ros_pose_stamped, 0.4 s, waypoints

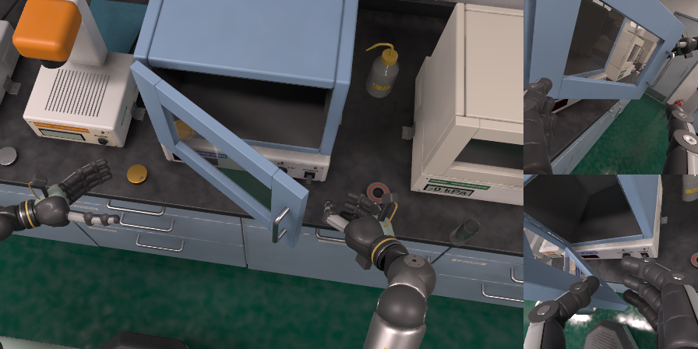R 475 -533 365, 67 49 -56, 26 -86 -44, 26, tips 0 -23 145, 23 21 146, 0 21 147, -23 21 146. L 462 -40 279, 45 -89 -8, -83 -45 32, 126, tips 0 76 145, 23 -74 147, 0 -74 147, -23 -74 147. Camera 93 -435 1378, 39 6 -92, 15 -99 0
right_pose: {position: {x: 0.4750, y: -0.5330, z: 0.3645}, orientation: {x: -0.883, y: -0.034, z: -0.388, w: 0.261}}
right_gripper: {position: 0.0258}
right_thumb: {thumb_x: 0.0000, thumb_y: -0.0225, thumb_z: 0.1446}
right_index: {index_x: 0.0230, index_y: 0.0211, index_z: 0.1465}
right_middle: {middle_x: 0.0000, middle_y: 0.0210, middle_z: 0.1466}
right_ring: {ring_x: -0.0230, ring_y: 0.0212, ring_z: 0.1465}
left_pose: {position: {x: 0.4624, y: -0.0396, z: 0.2793}, orientation: {x: 0.679, y: -0.277, z: 0.514, w: 0.446}}
left_gripper: {position: 0.1261}
left_thumb: {thumb_x: 0.0000, thumb_y: 0.0758, thumb_z: 0.1449}
left_index: {index_x: 0.0230, index_y: -0.0741, index_z: 0.1465}
left_middle: {middle_x: 0.0000, middle_y: -0.0741, middle_z: 0.1465}
left_ring: {ring_x: -0.0230, ring_y: -0.0741, ring_z: 0.1465}

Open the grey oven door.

right_pose: {position: {x: 0.5203, y: -0.4835, z: 0.3650}, orientation: {x: -0.861, y: -0.078, z: -0.393, w: 0.314}}
right_thumb: {thumb_x: 0.0000, thumb_y: -0.0226, thumb_z: 0.1446}
right_index: {index_x: 0.0230, index_y: 0.0205, index_z: 0.1464}
right_middle: {middle_x: 0.0000, middle_y: 0.0215, middle_z: 0.1465}
right_ring: {ring_x: -0.0230, ring_y: 0.0209, ring_z: 0.1464}
left_pose: {position: {x: 0.4629, y: -0.0392, z: 0.2796}, orientation: {x: 0.678, y: -0.277, z: 0.514, w: 0.446}}
